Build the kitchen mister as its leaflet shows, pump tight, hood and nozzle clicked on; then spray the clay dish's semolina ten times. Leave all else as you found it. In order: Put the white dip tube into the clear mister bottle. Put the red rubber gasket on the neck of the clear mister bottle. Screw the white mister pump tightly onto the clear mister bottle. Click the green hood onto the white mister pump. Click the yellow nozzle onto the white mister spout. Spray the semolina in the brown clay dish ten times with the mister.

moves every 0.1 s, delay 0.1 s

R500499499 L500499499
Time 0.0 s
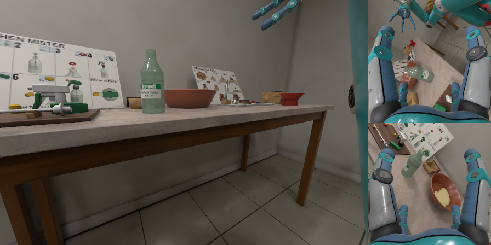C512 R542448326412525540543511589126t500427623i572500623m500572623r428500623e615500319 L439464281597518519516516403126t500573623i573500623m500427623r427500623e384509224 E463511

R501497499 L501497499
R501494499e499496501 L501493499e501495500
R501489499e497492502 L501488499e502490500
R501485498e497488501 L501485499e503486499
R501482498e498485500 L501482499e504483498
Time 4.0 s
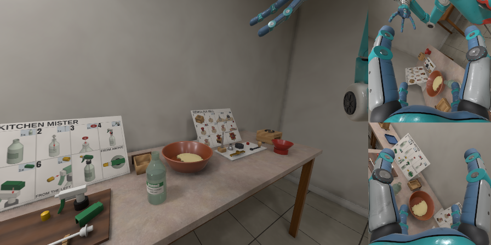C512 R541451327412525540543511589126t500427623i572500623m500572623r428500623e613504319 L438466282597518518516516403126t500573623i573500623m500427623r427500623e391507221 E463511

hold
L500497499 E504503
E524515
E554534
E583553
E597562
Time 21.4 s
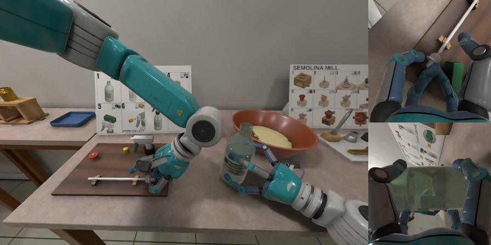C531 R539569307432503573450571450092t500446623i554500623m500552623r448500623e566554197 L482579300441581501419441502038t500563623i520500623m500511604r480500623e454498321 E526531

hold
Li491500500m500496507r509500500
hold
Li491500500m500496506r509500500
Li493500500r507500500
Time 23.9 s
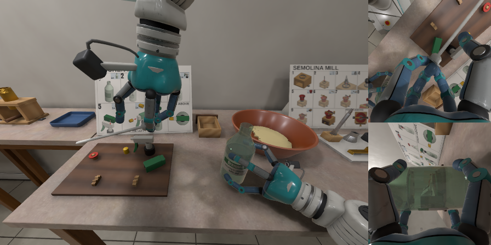C531 R539569307432503573450571450092t500446623i554500623m500552623r448500623e566554197 L489529302490599504400490499042t500563623i510500624m500507610r490500624e425464326 E526531

L529447509501499472500
R500498500 L534451511501499473500
L538455511501500474500
L542459511501500474500e498497499
L545462510500499474500
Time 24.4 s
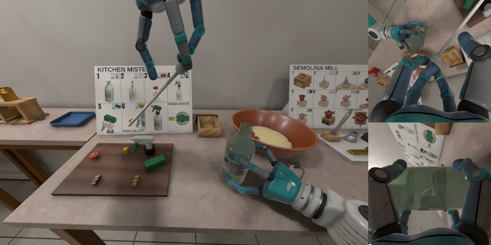C531 R539569307432503573450571450092t500446623i554500623m500552623r448500623e567554197 L508503308539592505408539498042t500563623i510500624m500507610r490500624e417459324 E526531

L547464508500499472500
L546469504500499471500
L537475496501500474500
L529481488501500478500
L524487482500500484500
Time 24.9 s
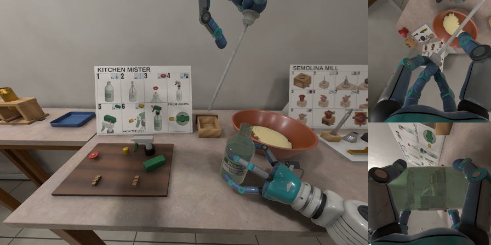C531 R539569307432503573450571450092t500446623i554500623m500552623r448500623e566554197 L532487309578563506437578497042t500563623i510500624m500507610r490500624e422466326 E526531

Ri445501481m501446480r554501480 L521493481500500489500
L516505488500500494500
L510515496
L505513500
hold
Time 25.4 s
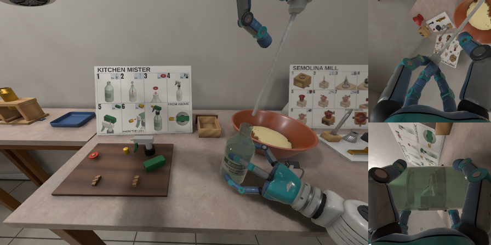C531 R539569307432503573450571450092t500446623i554500623m500552623r448500623e566554197 L541489303586551506449586496042t500563623i510500624m500507610r490500624e429473327 E526531

Ri445501481m501446480r554501480
Ri445501481m501446480r554501480
Ri445501481m501446480r554501480
Ri445501481m501446480r554501480
R500499499t500529497i456501490m501457489r543501489
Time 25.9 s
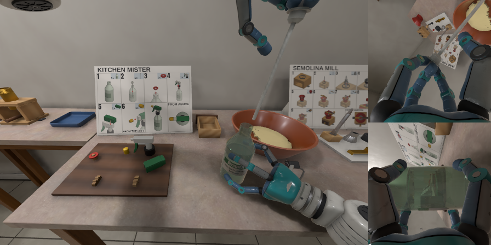C531 R539569307432503573450571450092t500446623i554500623m500552623r448500623e566554197 L541490303586551506449586496042t500563623i510500624m500507610r490500624e429473327 E526531

Rt500510500i484500500m500484500r516500500
Rt500499500i501500500m500501500r499500500
Rt500498500i502500500m500502500r498500500
Rt500497500i503500500m500503500r497500500
Rt500497500i503500500m500503500r497500500
